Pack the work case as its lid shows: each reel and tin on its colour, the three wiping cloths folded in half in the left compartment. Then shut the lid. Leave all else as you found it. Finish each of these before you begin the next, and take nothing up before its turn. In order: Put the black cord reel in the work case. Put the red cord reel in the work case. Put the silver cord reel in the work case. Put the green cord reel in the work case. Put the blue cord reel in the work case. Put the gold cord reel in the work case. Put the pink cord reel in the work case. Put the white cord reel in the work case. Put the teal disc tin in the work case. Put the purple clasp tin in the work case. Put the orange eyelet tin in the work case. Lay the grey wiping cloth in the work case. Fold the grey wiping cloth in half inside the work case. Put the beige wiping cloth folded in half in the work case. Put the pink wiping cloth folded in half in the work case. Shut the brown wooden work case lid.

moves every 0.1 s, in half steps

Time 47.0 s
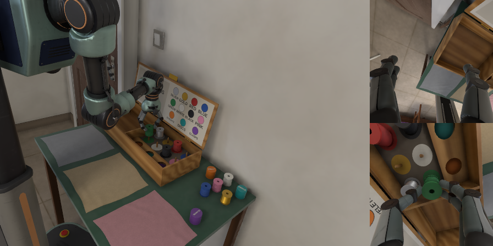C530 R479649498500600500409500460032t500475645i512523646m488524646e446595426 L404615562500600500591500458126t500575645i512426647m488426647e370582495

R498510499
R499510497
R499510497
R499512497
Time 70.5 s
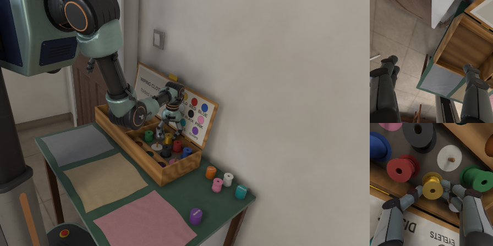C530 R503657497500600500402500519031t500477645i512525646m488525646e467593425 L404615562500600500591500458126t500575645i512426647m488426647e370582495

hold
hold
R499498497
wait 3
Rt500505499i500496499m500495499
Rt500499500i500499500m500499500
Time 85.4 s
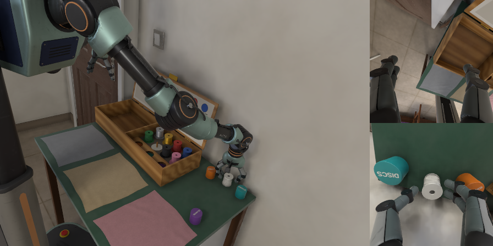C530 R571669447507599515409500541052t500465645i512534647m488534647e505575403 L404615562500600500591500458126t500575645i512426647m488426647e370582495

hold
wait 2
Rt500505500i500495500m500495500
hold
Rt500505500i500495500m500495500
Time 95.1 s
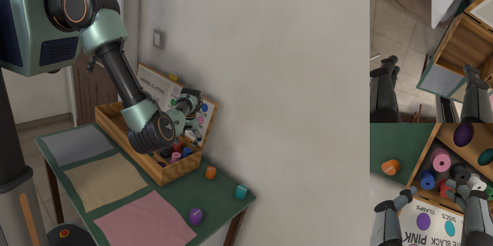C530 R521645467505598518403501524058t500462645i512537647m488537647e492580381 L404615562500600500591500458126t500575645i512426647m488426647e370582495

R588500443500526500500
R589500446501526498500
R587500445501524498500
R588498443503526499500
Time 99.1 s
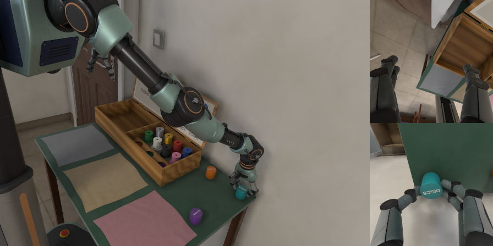C530 R583670431516598514433500574036t500472646i512527646m488523647e509571402 L404615562500600500591500458126t500575645i512426647m488426647e370582495

Rt500510497i500494499m500495498
Ri500494499
hold
Rt500508498i500493498m500494498
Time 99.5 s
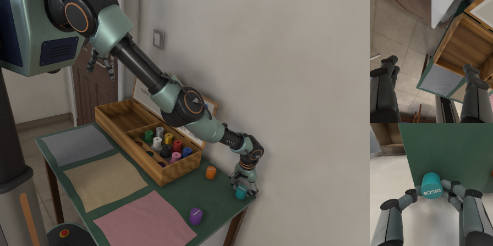C530 R583670431515598514433500574034t500474645i512526647m488524647e509571402 L404615562500600500591500458126t500575645i512426647m488426647e370582495

hold
R498494499
R498484499t500509498
R498470499
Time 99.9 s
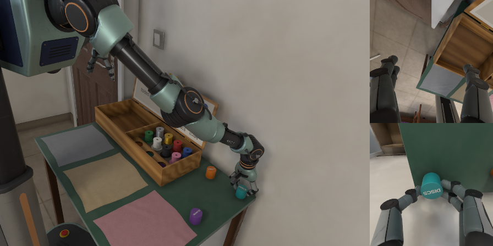C530 R583669431516598514433500574034t500473645i512526646m488523647e509571401 L404615562500600500591500458126t500575645i512426647m488426647e370582495

R496456499m500493498
R494442498t500510497i500492498
R494426498
R494418500t500511497
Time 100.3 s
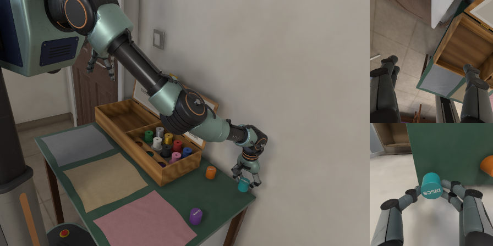C530 R583660431516598514433500574034t500474645i512526646m488523646e509567388 L404615562500600500591500458126t500575645i512426647m488426647e370582495

R480416507i500491498m500492498
R458428514500502500500
R433452524500504500500t500511497
R413476532501504503500
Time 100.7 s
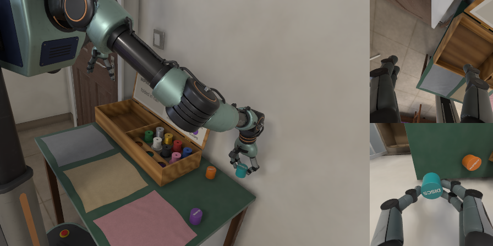C530 R575643434517598513434501575034t500474645i512526646m488523646e513554375 L404615562500600500591500458126t500575645i512426647m488426647e370582495

R406490533501504503500
R406494535502504501500
R408496534500504500500
R406496535499504502500
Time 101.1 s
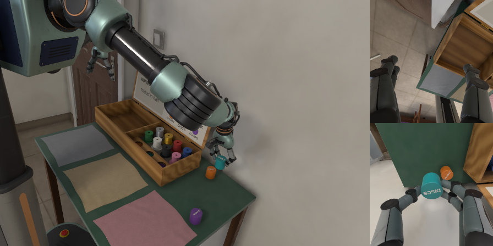C530 R554642442517598513436501577034t500474645i512526646m488523646e511552370 L404615562500600500591500458126t500575645i512426647m488426647e370582495

R406498533501504503500
R404498534502504501500
R404496534500504500500
R406496535500504500500
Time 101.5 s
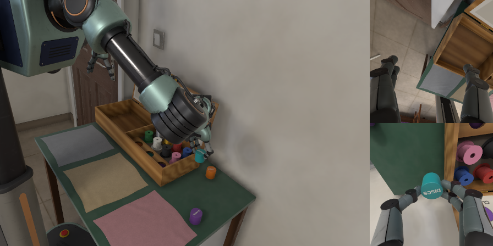C530 R534642449517598513439500579034t500474645i512526646m488523646e504561368 L404615562500600500591500458126t500575645i512426647m488426647e370582495

R408498536500504500500
R406498535500504500500
R405496537500504500500
R403498536
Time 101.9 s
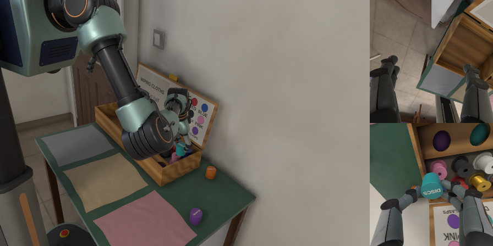C530 R514642457517598512441500581034t500474645i512526646m488523646e486579372 L404615562500600500591500458126t500575645i512426647m488426647e370582495

R403498536500504500500
R406498535500504500500
R408498534500504500500
R415504532500504500500
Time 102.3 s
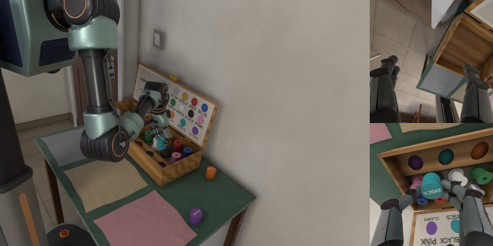C530 R494642465517598512443500582034t500474645i512526646m488523646e457594383 L404615562500600500591500458126t500575645i512426647m488426647e370582495

R435518525
R456536515500502500500
R476544506
R494542500
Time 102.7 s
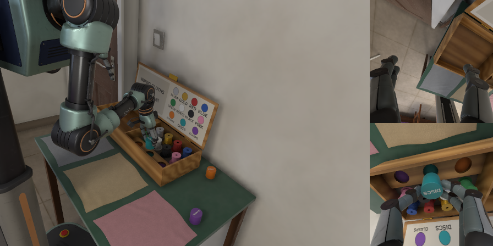C530 R483649469517598511445500583034t500474645i512526646m488523646e439595390 L404615563500600500591500458126t500575645i512426647m488426647e370582495

R499532497
R499520497
R499510497
R499504497
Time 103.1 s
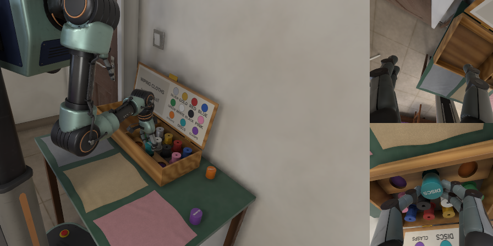C530 R484654469517598511445500583034t500474645i512526646m488523646e439595390 L404615562500600500591500458126t500575645i512426647m488426647e370582495

hold
hold
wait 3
R501500498
hold
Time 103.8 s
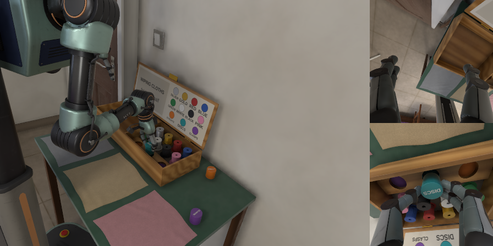C530 R484655468517598511445500583034t500474645i512526646m488523646e439595390 L404615562500600500591500458126t500575645i512426647m488426647e370582495

hold
hold
R497502497
R497504497
R496506494
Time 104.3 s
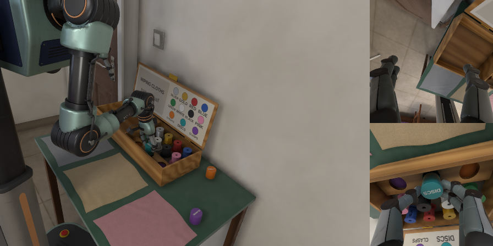C530 R484655468517598511445500583034t500474645i512526646m488523646e439595390 L404615562500600500591500458126t500575645i512426647m488426647e370582495

hold
R497502497
R498502499
hold
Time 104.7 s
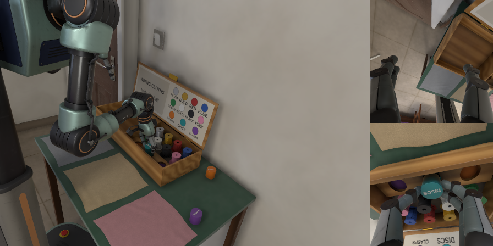C530 R483656468517598511445500583034t500474645i512526646m488523646e439595389 L404615562500600500591500458126t500575645i512426647m488426647e370582495

hold
hold
R499500497
hold
R499502497
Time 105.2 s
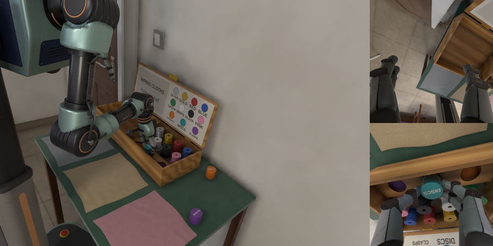C530 R483657468517598512445500583034t500474645i512526646m488523646e439595389 L404615562500600500591500458126t500575645i512426647m488426647e370582495

R498504499
R498504499
R498504499
R501504498
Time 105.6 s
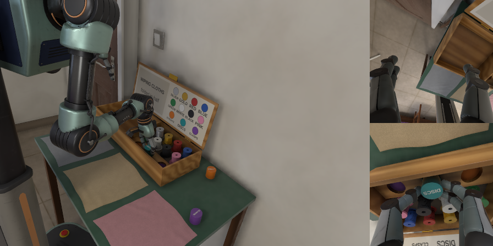C530 R483658468517598511445500583034t500474645i512526646m488523646e439595389 L404615562500600500591500458126t500575645i512426647m488426647e370582495

R501504498
R499502497
R498502499
hold
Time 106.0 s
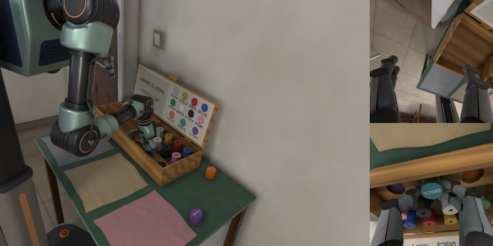C530 R483659468517598511445500583034t500474645i512526646m488523646e439595389 L404615562500600500591500458126t500575645i512426647m488426647e370582495

hold
hold
R499500497t500506499i500495499m500496499
Rt500499500i500499500m500499500
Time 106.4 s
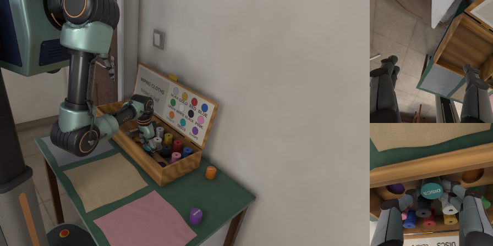C530 R483659468517598512445500583034t500473645i512526646m488523647e439595389 L404615562500600500591500458126t500575645i512426647m488426647e370582495

Rt500498500i500502500m500502500
Rt500497500i500503500m500503500
Rt500497500i500504500m500504500
Rt500493500i500507500m500509500
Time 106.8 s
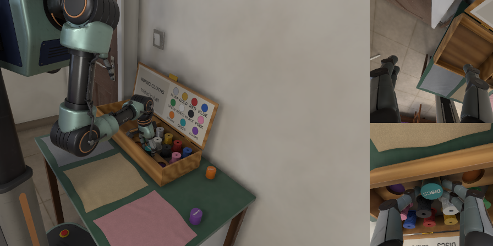C530 R483659468517598511445500583040t500470646i512529646m488526647e439595389 L404615562500600500591500458126t500575645i512426647m488426647e370582495

Rt500494500i500505500
Ri500504500
Rm500503500
hold
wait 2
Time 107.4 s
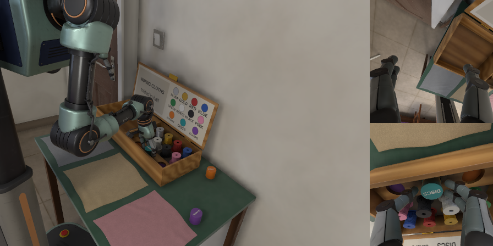C530 R483659468517598511445500583052t500465646i512534646m488534647e439595389 L404615562500600500591500458126t500575645i512426647m488426647e370582495

R498486499t500496500i500504500m500504500
R499472497
R499456497
R505448493
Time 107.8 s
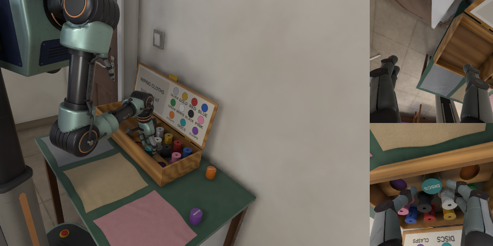C530 R483655468517598512445500583058t500462646i512537646m488537647e439595389 L404615562500600500591500458126t500575645i512426647m488426647e370582495

R526456476499502504500
R551470455496504505500
R569484442495506507500
R576492434496506509500
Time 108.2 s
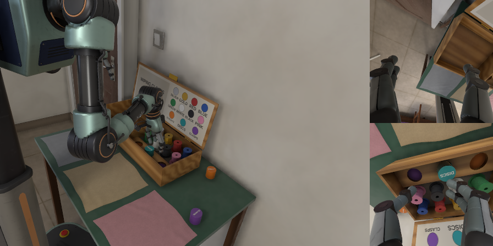C530 R491647461515598510446500584060t500461645i512538646m488538647e458592379 L404615563500600500591500458126t500575645i512426647m488426647e370582495

R577494433496506509500
R574494434495506507500
R573496431495506507500
R570500428495506509500
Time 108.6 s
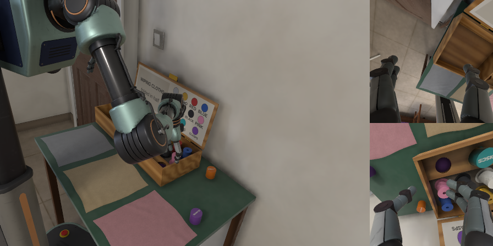C530 R510647445509599505451500587060t500461645i512538646m488538647e490573365 L404615562500600500591500458126t500575645i512426647m488426647e370582495

R563506423495506507500
R556514419498506506500
R549520414498506506500
R542522411498506506500
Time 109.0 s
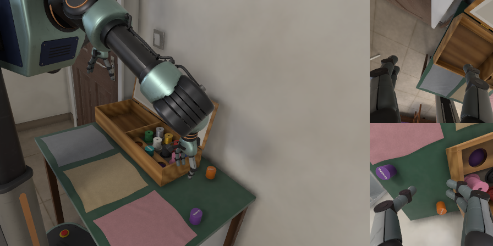C530 R523650428504600502455500589060t500461645i512538646m488538647e508547361 L404615562500600500591500458126t500575645i512426647m488426647e370582495

R537526412498504506500
R536528411499504504500
R532528414499504504500
R526528418497504503500
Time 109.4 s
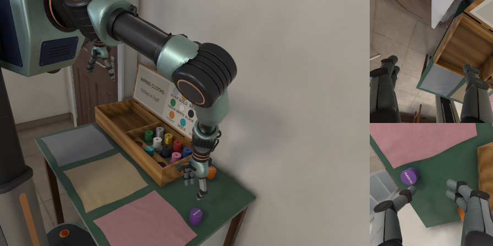C530 R531657409501600501458500591060t500461645i512538646m488538647e515533364 L404615562500600500591500458126t500575645i512426647m488426647e370582495

R517528432
R509532441
R503534465
R499536480
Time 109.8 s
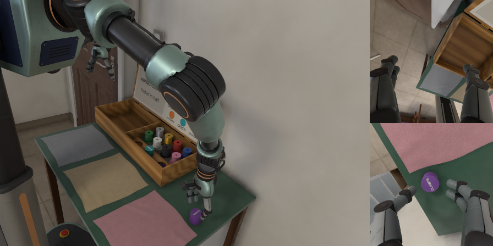C530 R534664397500600500459500591060t500461645i512538646m488538647e508541358 L404615562500600500591500458126t500575645i512426647m488426647e370582495

R498532495
R498524499
R497512501
hold
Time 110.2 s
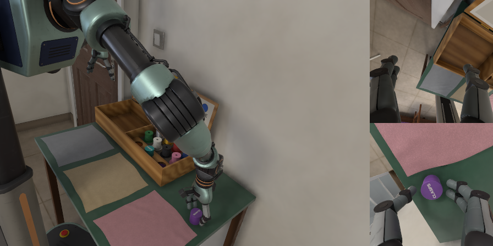C530 R534670396500600500459500591060t500461645i512538646m488538647e502550356 L404615562500600500591500458126t500575645i512426647m488426647e370582495

hold
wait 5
Rt500505500i500495500m500495500
hold
Rt500505500i500495500m500495500
